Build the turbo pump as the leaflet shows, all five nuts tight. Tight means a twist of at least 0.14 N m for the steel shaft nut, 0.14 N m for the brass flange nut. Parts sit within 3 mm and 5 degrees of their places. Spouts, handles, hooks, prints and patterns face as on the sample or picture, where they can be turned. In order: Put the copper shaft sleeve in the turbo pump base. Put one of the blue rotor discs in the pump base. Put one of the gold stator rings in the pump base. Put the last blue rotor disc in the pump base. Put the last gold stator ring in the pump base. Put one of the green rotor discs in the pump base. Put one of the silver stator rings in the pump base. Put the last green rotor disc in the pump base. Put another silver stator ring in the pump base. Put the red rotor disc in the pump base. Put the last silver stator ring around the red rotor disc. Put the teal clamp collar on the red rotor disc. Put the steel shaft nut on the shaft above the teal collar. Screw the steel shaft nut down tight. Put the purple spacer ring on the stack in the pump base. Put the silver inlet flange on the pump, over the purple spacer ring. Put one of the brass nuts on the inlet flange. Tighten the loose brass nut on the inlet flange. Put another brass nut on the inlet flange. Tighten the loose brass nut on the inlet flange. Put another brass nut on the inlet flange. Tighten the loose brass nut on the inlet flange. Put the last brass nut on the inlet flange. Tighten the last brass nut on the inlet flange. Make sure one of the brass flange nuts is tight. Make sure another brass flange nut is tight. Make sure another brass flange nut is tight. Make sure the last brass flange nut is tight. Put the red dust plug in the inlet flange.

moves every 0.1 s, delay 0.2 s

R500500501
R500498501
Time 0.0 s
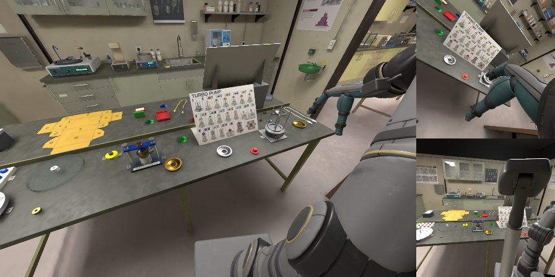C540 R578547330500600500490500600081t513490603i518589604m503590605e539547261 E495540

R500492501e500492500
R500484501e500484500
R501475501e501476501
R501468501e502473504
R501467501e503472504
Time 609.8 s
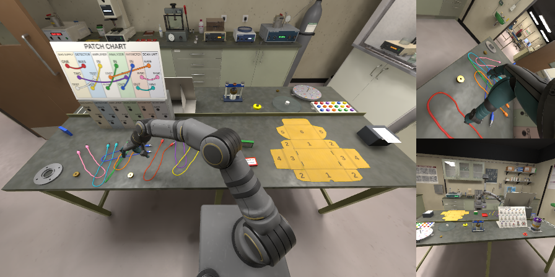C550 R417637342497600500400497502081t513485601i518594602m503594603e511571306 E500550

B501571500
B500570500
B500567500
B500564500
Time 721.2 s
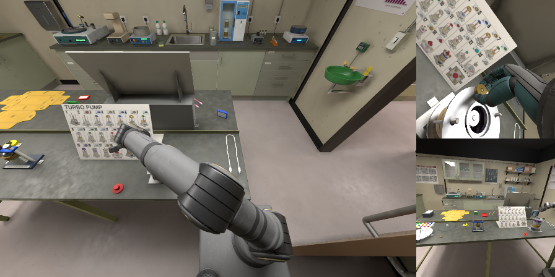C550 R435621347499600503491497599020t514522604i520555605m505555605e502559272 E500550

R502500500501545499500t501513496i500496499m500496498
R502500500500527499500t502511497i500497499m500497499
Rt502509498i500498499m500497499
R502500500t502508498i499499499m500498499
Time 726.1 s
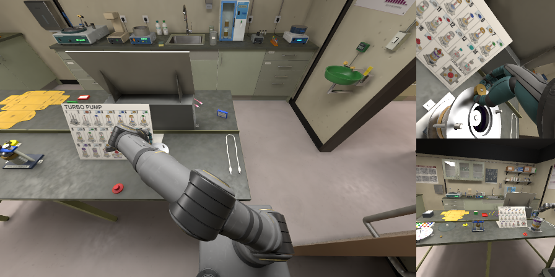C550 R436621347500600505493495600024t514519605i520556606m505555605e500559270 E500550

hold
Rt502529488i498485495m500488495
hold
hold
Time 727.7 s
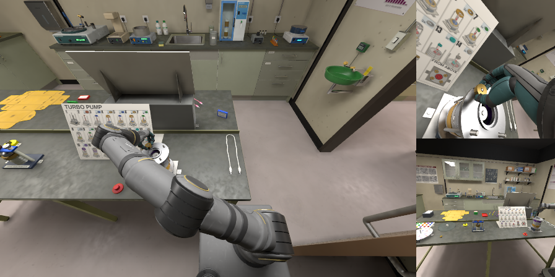C550 R436621346502600504534495594019t513523604i520555605m505554604e492568272 E500550

R502499502500507500500t504528489m499489495
R501499502500514500500
R501499502500520500500
R501499502500522500500
R502499503500523500500
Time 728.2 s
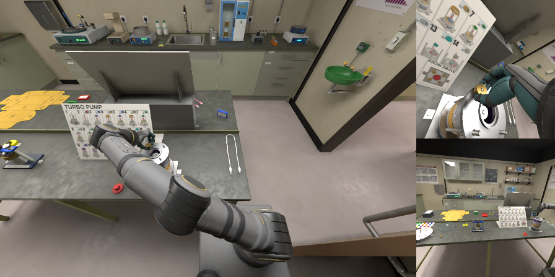C550 R436621346502600504542495591019t513523604i520555605m505553604e491570273 E500550

R502499502500522500500
R502499502500515500500
R502499502500508500500
hold
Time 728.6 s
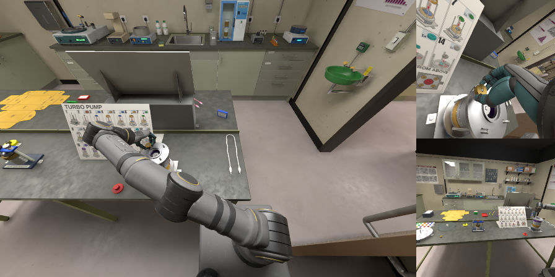C550 R436621346503600503563495577019t513523604i520555605m504553604e486579279 E500550

hold
hold
Rt503522493i498489497m500492497
Rt501508498i499496499m500497499
Rt500499500i500501500m500501500
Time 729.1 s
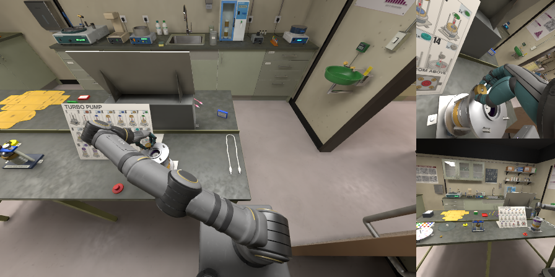C550 R436621346503600503567495574019t513522604i520555605m504553604e485583282 E500550

Rt500499500m500501500
Rt500499500i500502500m500502500
Ri500503500m500503500
Rt501496499i500506500m500506500
Rt501496499m500506500
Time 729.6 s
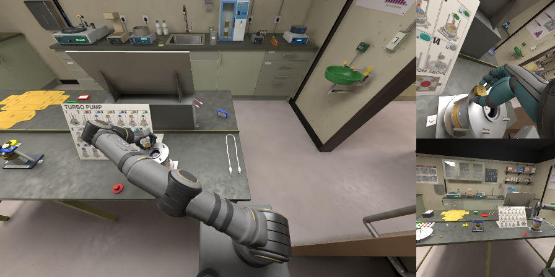C550 R436621347503600503567495574024t512518605i520556605m504555605e485583282 E500550

Ri500504500
Rt500499500m501503500
Rt500501500
R501498500
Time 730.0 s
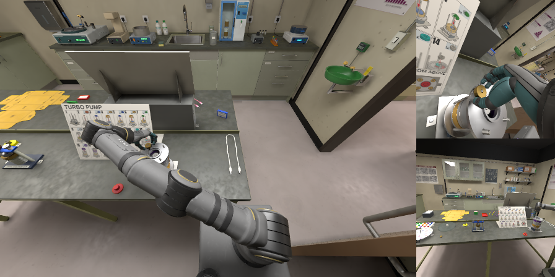C550 R436621347504600503567495574035t513515604i520562605m505561605e485583282 E500550

R501497500
R501496500500499500500
R502496500500498500500
R501497500500496500500
R501498501500492500500
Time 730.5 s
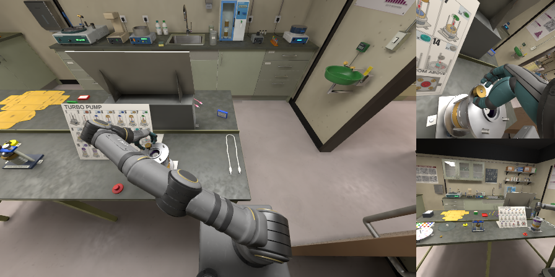C550 R436620347503600503566495575034t513516604i520562605m505562605e485583282 E500550

R501499501500483500500
R502499501500473500500
R502499500500461500500
R502500500500453500500
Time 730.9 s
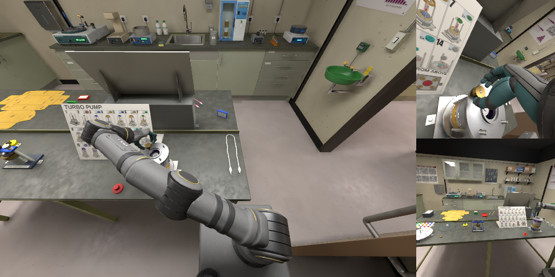C550 R436620347503600504560495580034t513516604i520562605m505562605e486579279 E500550

R502502499500453501500
R502504499500459501500
R501504500501473501500
hold
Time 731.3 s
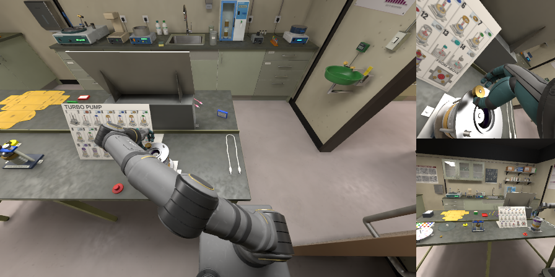C550 R436620347502600505517495598034t513516604i520562605m505562605e495564271 E500550

R501501501
R502500501500499500500
Rt498500501m500500501
hold
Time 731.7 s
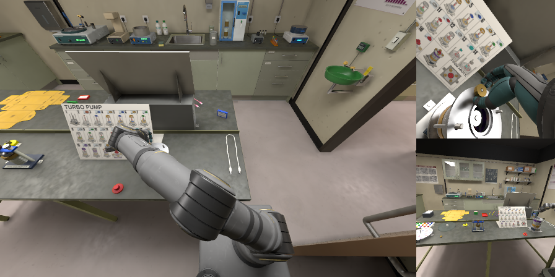C550 R436621347500600506493494600034t514516604i520562605m505562605e501559270 E500550

hold
Rt497500500
Rt498506500i500495500m500494500
Ri500490500
Rt498506499i500495500m500494499
R501499501t499501499i500495500m500494499
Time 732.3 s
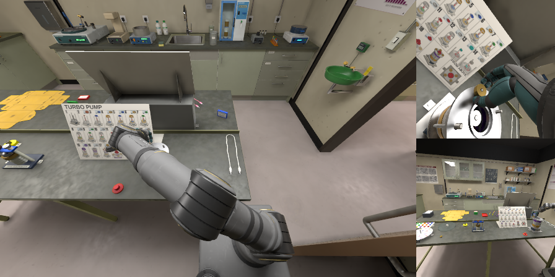C550 R436621347500600505493495600031t514517605i520561605m505561606e501559270 E500550

Rt499508498i499498499m500497499
Rt500519494i499492497m500493497
R501499500t501524493i498490497m499492497
Rt502524492m499492497
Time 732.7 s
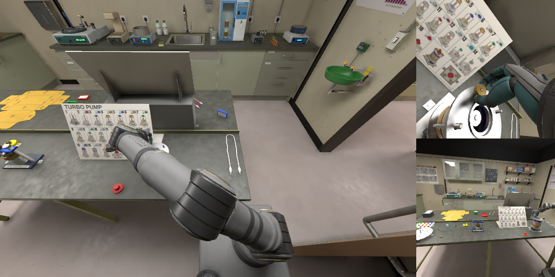C550 R436621347500600505493495600023t514520605i520556605m505555605e501559270 E500550

Rt502526490i498488496m499491496
Rt503528489i498486495m500489495
Rt503529488i498485495
hold
R501499502500504500500
R501499502500512500500
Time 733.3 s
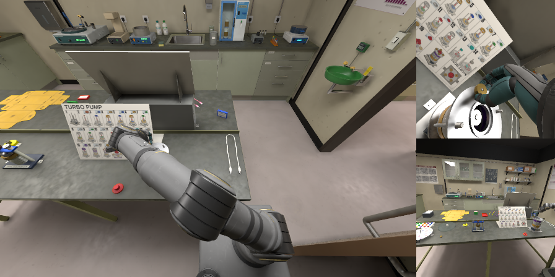C550 R436621346500600505493495600019t513523604i520556605m505554604e501559270 E500550

R501499501500519500500
R501499501500523500500
R501499502500524500500
R501499502500525500500
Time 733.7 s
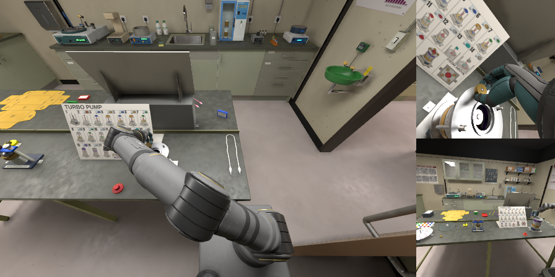C550 R436621346501600505506495600019t513523604i520555605m505554604e499561270 E500550

R501499502500521500500
hold
R502499502500506501500
hold
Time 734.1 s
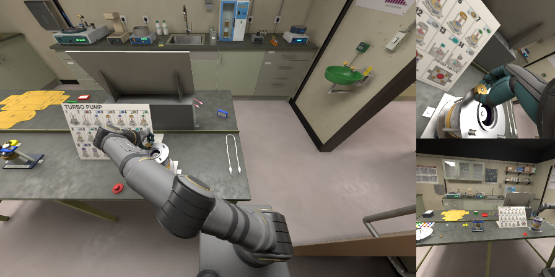C550 R436621346502600505531495595019t512523604i520555605m505554604e493567272 E500550

hold
hold
R502499502500507500500
R502499502500514500500t506529488
R501499502500521500500
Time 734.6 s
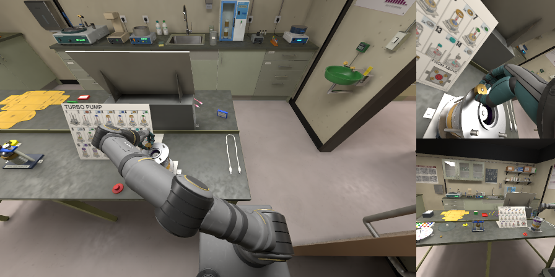C550 R436621346502600505534495594019t512523604i520555605m505554604e492568272 E500550

R501499502500522500500
R501499503500523500500
R502499502500521500500
R502499502500516500500
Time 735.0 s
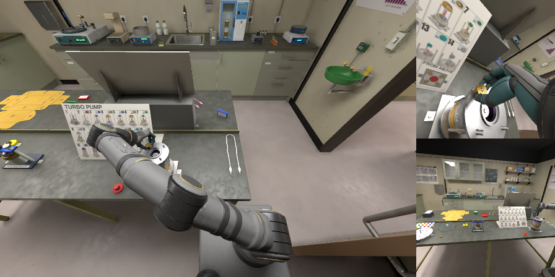C550 R436621346503600504550495586019t513523604i520555605m505554604e488574276 E500550

hold
hold
hold
hold
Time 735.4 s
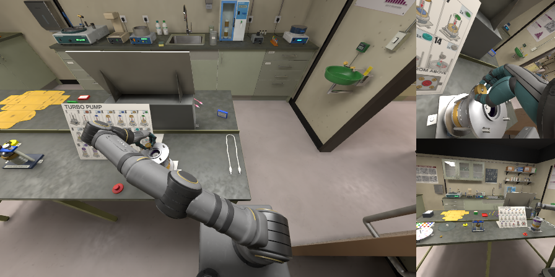C550 R436621346503600504566495575019t513523604i520555605m505554604e485582282 E500550

Rt504523492i498489497m500492497
Rt501508498i499496499m500497499
Rt500499500i500501500m500501500
Rt500499500i500501500
R501499502t500499500i500502500m500502500
Rt500499500i500503500m500503500
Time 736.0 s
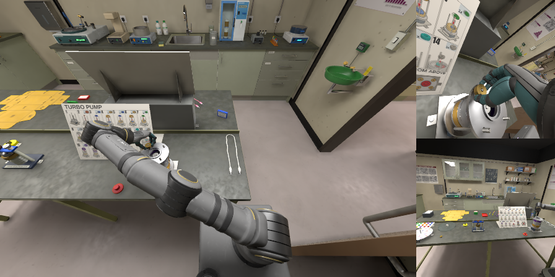C550 R436621346504600504567495574021t513521605i520556605m505554605e485582282 E500550

Rt501496499i500506500m500506500
Rt501496499m500506500
hold
Rt500499500
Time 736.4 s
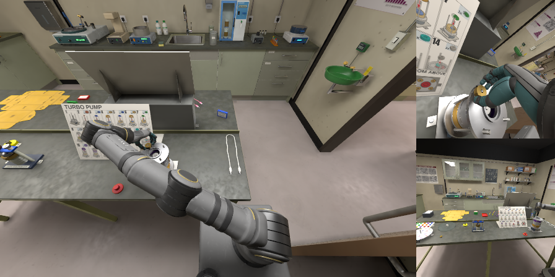C550 R436621347503600504567495574028t513518605i520559605m505557605e485583282 E500550

Rt499501500
R501498500500499500500
R501497500500498500500
R501496500500495500500
R501496501500491500500
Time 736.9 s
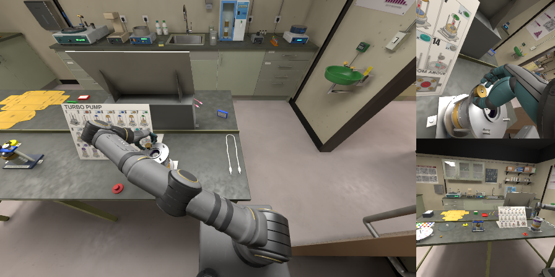C550 R436621347504600504567495574034t513516604i520562605m505562605e485583282 E500550

R501496501500480500500
R502497501500467500500
R502498500500451500500e531447465
R502500499500440500500
